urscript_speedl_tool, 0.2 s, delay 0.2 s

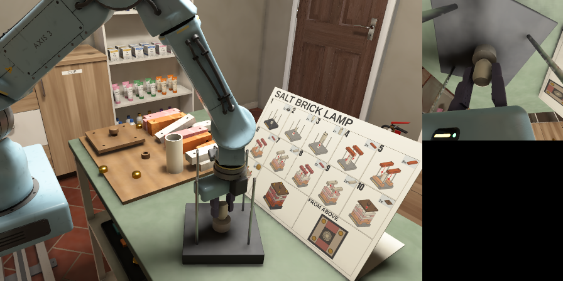R 45 462 575, -1 100 0, 83 1 55, 29. Base. Camera 544, 1 46 89, 100 -2 0

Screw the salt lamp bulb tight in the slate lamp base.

speedl(in_tool([0.000, 0.000, 0.000, 0.00, 0.00, 0.00]), a=5)
rq_move(113)
set_base([0.000, 0.000, 0.00])
